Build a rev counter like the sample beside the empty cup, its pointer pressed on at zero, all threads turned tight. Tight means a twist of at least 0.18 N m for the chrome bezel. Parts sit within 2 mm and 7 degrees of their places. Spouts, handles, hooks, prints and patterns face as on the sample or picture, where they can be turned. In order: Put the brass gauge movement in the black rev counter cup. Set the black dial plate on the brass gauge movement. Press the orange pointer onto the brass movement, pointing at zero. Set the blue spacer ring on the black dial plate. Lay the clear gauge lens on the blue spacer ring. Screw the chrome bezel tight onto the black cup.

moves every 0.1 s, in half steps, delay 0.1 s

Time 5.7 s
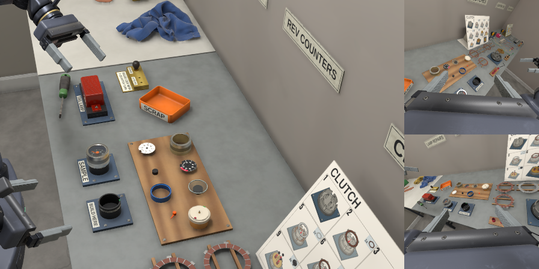C540 R435697433557548567565524428110e326651399 L437681533566550445449476417110e327637536

hold
L500508494502502500500
L502520486504504500500
L503538474506508498500
L505556462510514498500
L506572450514516496500
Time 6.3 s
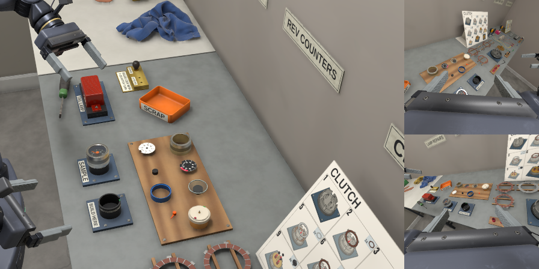C540 R435697433557548567565524428110e326651399 L438687529564552443445479419110e328637537

L506582444516518496500
L504588440516520496500
L506590440516520496500
L506582446516518496500
L504574450516518498500
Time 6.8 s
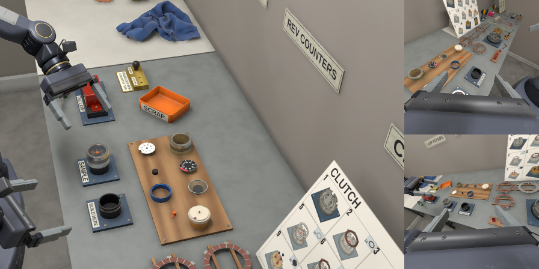C540 R435697433557548567565524428110e326651399 L439710513556558441431493428110e339635543

L503560460512514498500
L501540472508510498500
L500522484
L500508494
L500500500500500500500
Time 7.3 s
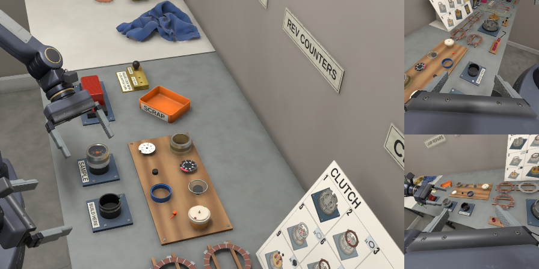C540 R435697433557548567565524428110e326651399 L440722505551562440424500435110e353633546

hold
hold
hold
L514502496500496500500
L532506489500490502460
L553510480502482504500
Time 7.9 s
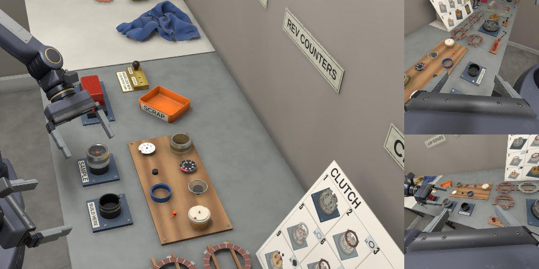C540 R435697433557548567565524428110e326651399 L441722505552562441425500434110e354633546

L569512474502474504500
L575514470502472504500
L575514470502472504500
L569512474502474502500
L557510478500478502500e559500468
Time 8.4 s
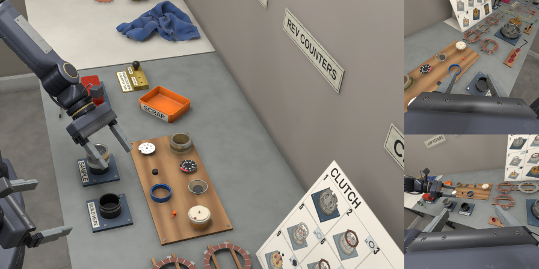C540 R435697433557548567565524428110e326651399 L459726498561565454441499419070e372633546

L549510480500480504500e550492442
L549508480502482504500e544492427
L565512478502476504500e549496398
L585514471502468504500e556504370
L591514465504466504500
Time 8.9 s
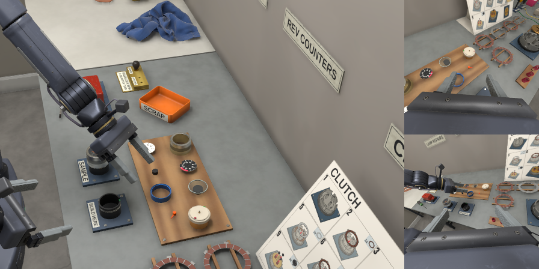C540 R435697433557548567565524428110e326651399 L475730492566568468458498409070e387632529

L591516465502466504500
L587516469502464504500
L575516474502464504500e543540411
L565524474502470504500e546542431
L557534480502482502500e549544453
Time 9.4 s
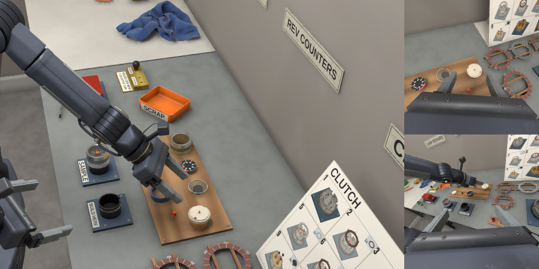C540 R435697433557548567565524428110e326652399 L499734483569572492489500401070e401639499

L538538487500492500500e541536469
L516534496
L502520500
L498506502
L498500502
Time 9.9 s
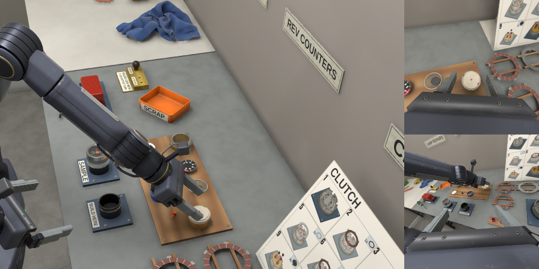C540 R435697433557548567565524428110e326651399 L508743479569572499498500400070e410647490

hold
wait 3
L496498502
hold
hold
L504506500
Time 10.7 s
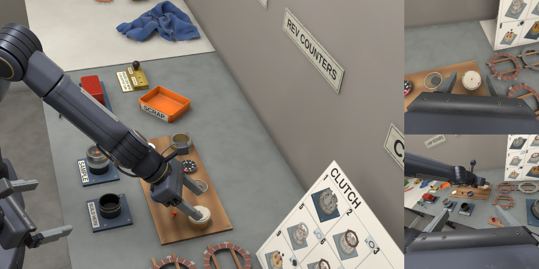C540 R435697433557548567565524428110e326651398 L507743480569572499498500400070e410647490

L508516498
L506522498
L502520500500498500500
L498516502
L498514502
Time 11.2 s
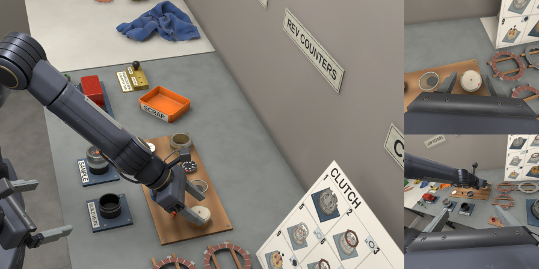C540 R435697433557548567565524428110e326651399 L509748479569572499499500400070e412650487

L498510502
L498504500
hold
hold
L498498502500500500480
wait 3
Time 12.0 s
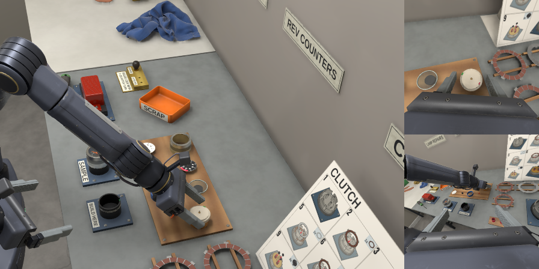C540 R435697433557548567565524428110e326651398 L509750479569572499499500400070e413652485

hold
hold
hold
hold
L498484502
L498468502
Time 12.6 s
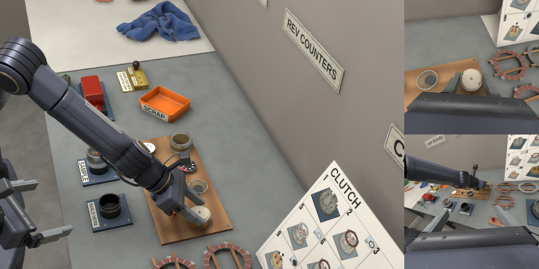C540 R435697433557548567565524428110e326651398 L509750479569572499499500400052e413652485

L492446502
L482434503500502500500
L466440505500510500500
L452456507500518500500
L440472508500526500500
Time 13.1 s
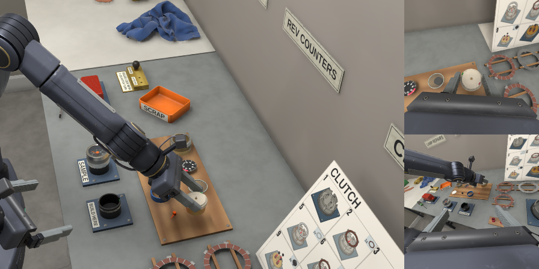C540 R435697433557548567565524428110e326651398 L505737480569572497496500400052e407643496

L432486508498532500500
L426496508498534500500
L418500508500534500500
L414500509500536500500
L416500511500534500500
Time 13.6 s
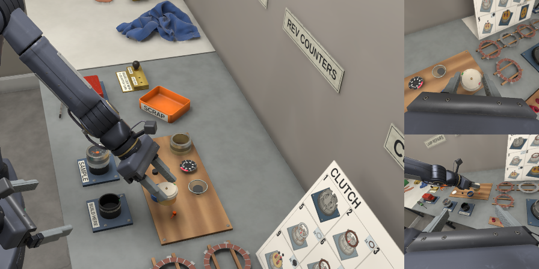C540 R435697433557548567565524428110e326651398 L486733481565572477467500406052e396634513

L424500510500530500500
L434502506500528502500
L442504506500524502500
L452502507500522500500
L462502503500522500500e499532588
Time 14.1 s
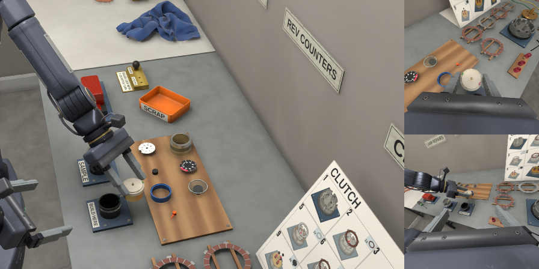C540 R435697433557548567565524428110e326651398 L467733484557572460443500418052e389634539

L468502505500520502500
L464504503498518500500
L456508503498516500500
L460514501500512500500
L472524503
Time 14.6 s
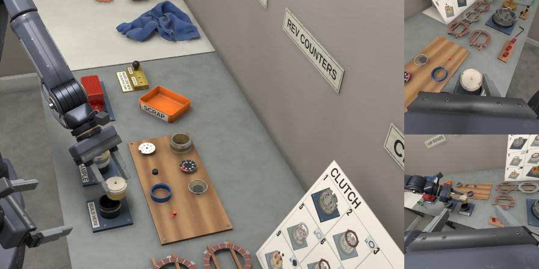C540 R435697433557548567565524428110e326651398 L457734485549572451429500430052e387641558

L488522500
hold
hold
hold
hold
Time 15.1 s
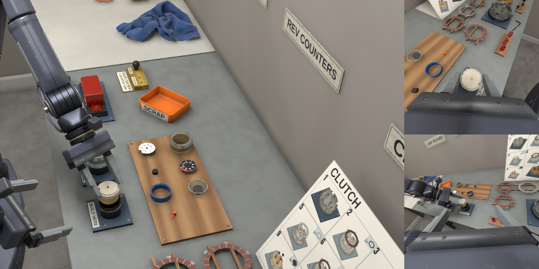C540 R435697433557548567565524428110e326651399 L453738485547572450427500431052e387640555

hold
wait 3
L500502498
L500506498
L498508500
L498510500
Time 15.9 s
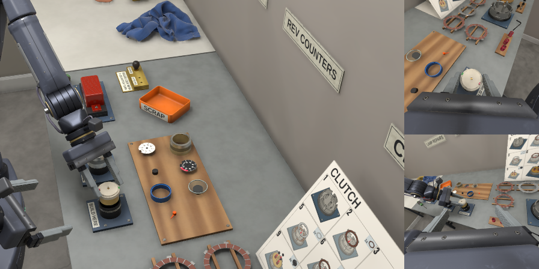C540 R435697433557548567565524428110e326651399 L453739485547572450427500431052e388640554

L498510500
L500508500
L500510500
L500510500
L498510500
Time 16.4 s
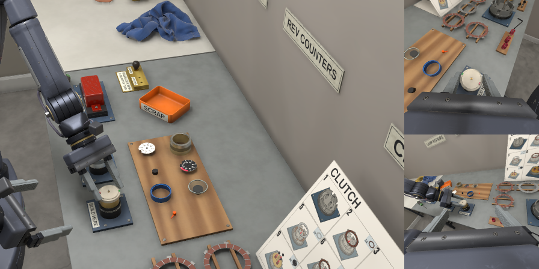C540 R435697433557548567565524428110e326651399 L453742485547572450427500431052e390638549

L498508500
L498508500
L500508500
L500510502
L500510502
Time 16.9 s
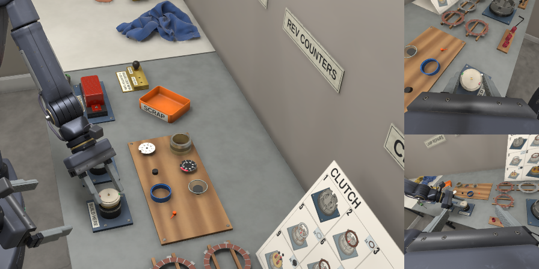C540 R435697433557548567565524428110e326651399 L453744485547572450427500431052e393638546

L498510500
L498508500
L498506500
hold
hold
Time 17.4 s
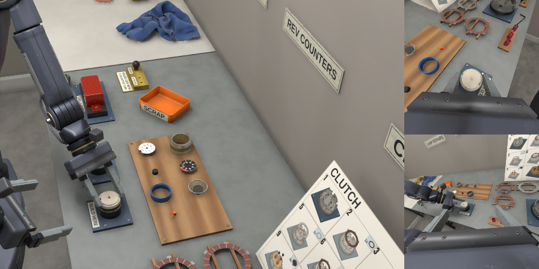C540 R435697433557548567565524428110e326651399 L453746485548572450427500431052e395638543

L498500500500500500513
hold
hold
hold
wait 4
L500484500
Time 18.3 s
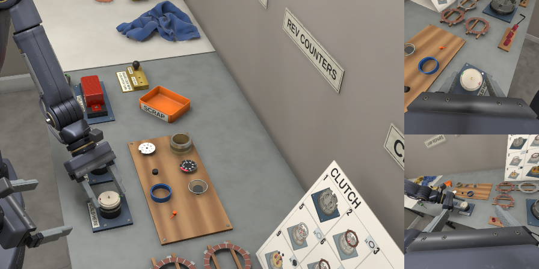C540 R435697433557548567565524428110e326651399 L453747485548572450427500431065e395638543

L500468500
L500462502
L500464502
L502462504
L504462504e478528567
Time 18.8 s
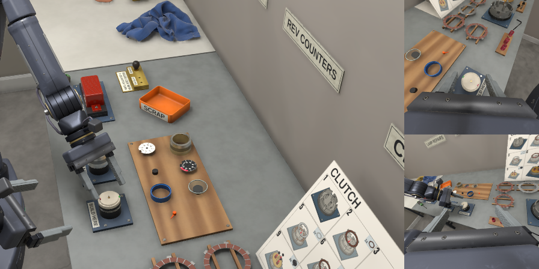C540 R435697433557548567565524428110e326651398 L453738485548572450427500431065e388639552

L518464515500498500495e484526551
L547470539500492500500
L572482560500488502500
L584492569500486502500
L584498571500486500500
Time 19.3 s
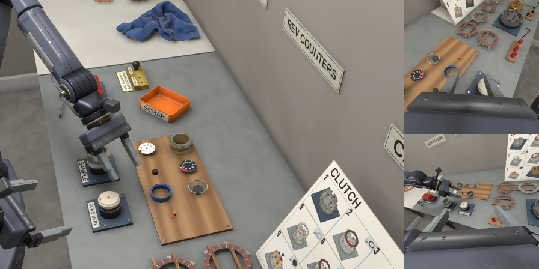C540 R435697433557548567565524428110e326651399 L465731495550573454432500427060e386648568

L582498572500486500500
L582498572500486500500
L584498571502486500500
L584502573502486500500
L580504570500484500500
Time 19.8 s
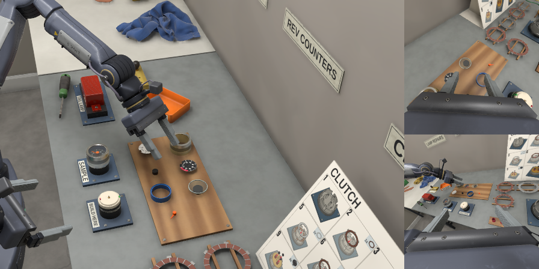C540 R435697433557548567565524428110e326651399 L488731515555574461442500418060e393660577

L568518560500486500500
L541548535
L516564514
L502554502
L498530498
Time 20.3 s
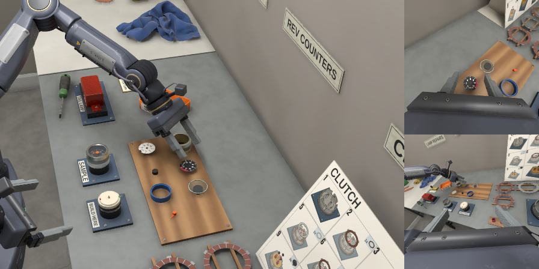C540 R435697433557548567565524428110e326651399 L501742526557574464448499414060e402670580

L498512498
hold
hold
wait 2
L498496498
hold
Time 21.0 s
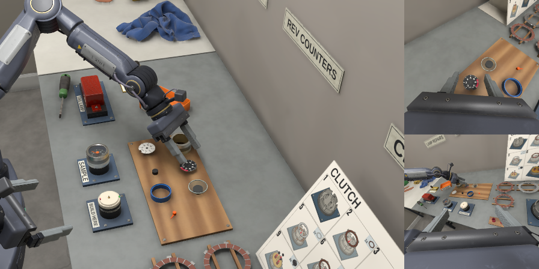C540 R435697433557548567565524428110e326651399 L501745526558574465448499414060e403672580

hold
hold
L498510498
L498524498
L498530498502500500500
L498530500
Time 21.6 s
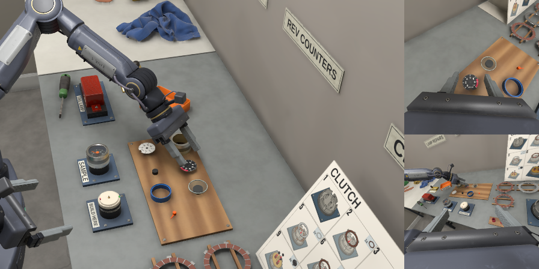C540 R435697433557548567565524428110e326651399 L501747526558574465448499414060e404673580

L498526500e510502494
L498522500
L498512500
L498506500
hold
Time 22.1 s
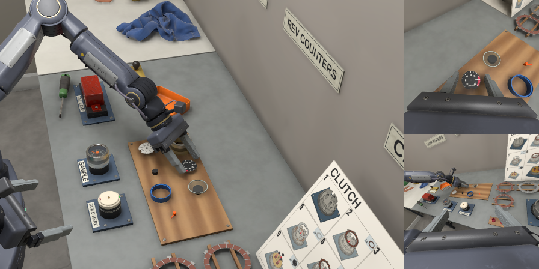C540 R435697433557548567565524428110e326652399 L501754526558574465448500414060e406674579

hold
L498498500500500500483
hold
hold
L500498498
hold
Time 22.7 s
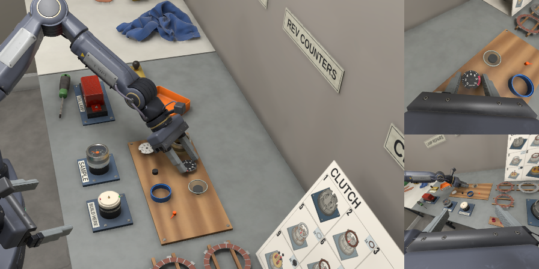C540 R435697433557548567565524428110e326652399 L501754526557574465448500414045e406674579

hold
L498498500500500500497
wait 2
L498484500
L496464498
L490442490
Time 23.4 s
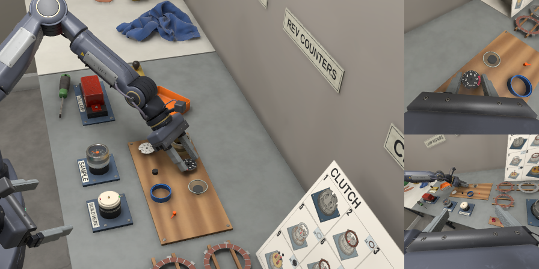C540 R435697433557548567565524428110e326652399 L501752526557574465448500414045e406673579

L479430483500498500500
L465442469500488500500
L457462461500478500500
L455480461500476500500
L461492469500482500500
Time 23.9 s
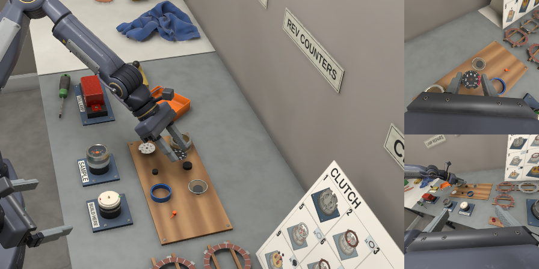C540 R435697433557548567565524428110e326652399 L493738519561574472458500409045e399657571

L465498471500484500500e492442424
L465500471500484500500e492448420
L461500469500484500500e488460434
L459500469500484500500e489482472
L461500469498482500500e494494496
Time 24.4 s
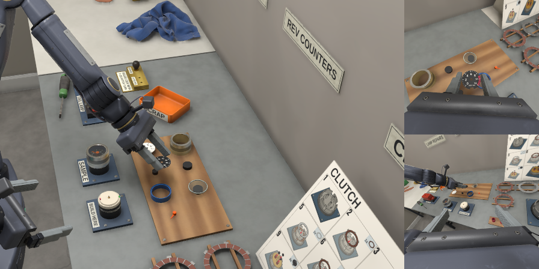C540 R435697433557548567565524428110e326651399 L483738511565574482472501404045e396641550

L461500467498482500500e498496494
L451498457500478500500e499492480
L434498442500472500500
L424500438500468500500
L424502440500466500500
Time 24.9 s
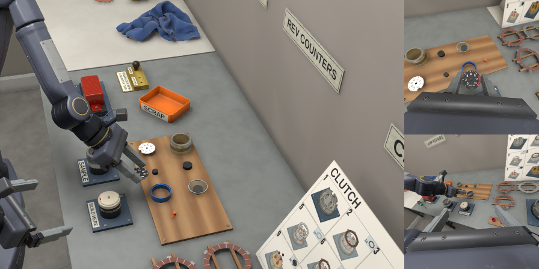C540 R435697433557548567565524428110e326651399 L469738499568574495493500400045e395639546

L434502448500468500500
L449504460500474502500
L463510471500484502500
L475516479
L486514490500498500500
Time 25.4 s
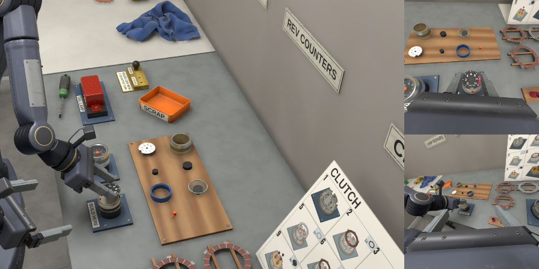C540 R435697433557548567565524428110e326651399 L454740487567574511515500401045e402638533

hold
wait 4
L500500502
hold
hold
L500500500
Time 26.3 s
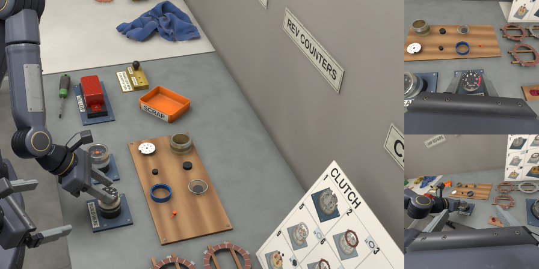C540 R435697433557548567565524428110e326651399 L453741486567574511516500401045e404639531

L500504500
L500508502
L498508502
L498510502
L498510500
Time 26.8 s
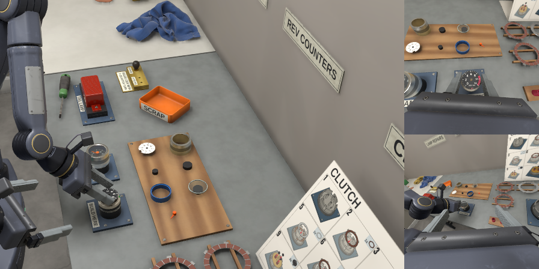C540 R435697433557548567565524428110e326651399 L454743487567574511516500401045e405640530

L500510500
L500506500
hold
hold
L498502502498500500513
L498500502
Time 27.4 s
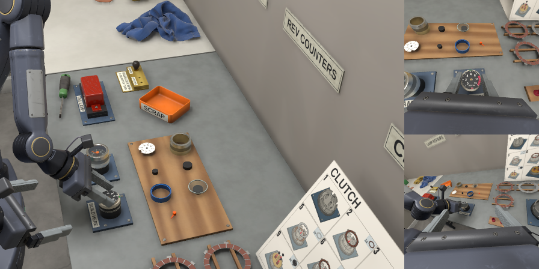C540 R435697433557548567565524428110e326651399 L454744486567574511516500401045e407641529

hold
hold
hold
hold
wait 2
L500484500
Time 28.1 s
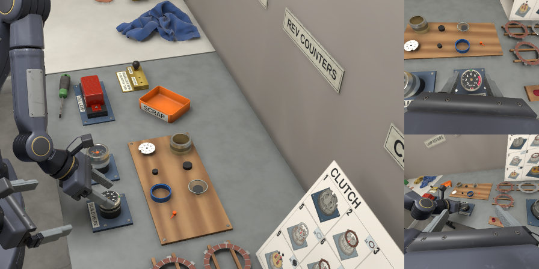C540 R435697433557548567565524428110e326651399 L453744487567574510516500401058e407641530

L506468500500498500466
L530458499500496500500
L560456498500492500500
L586472499500488502500
L604488499500484500500
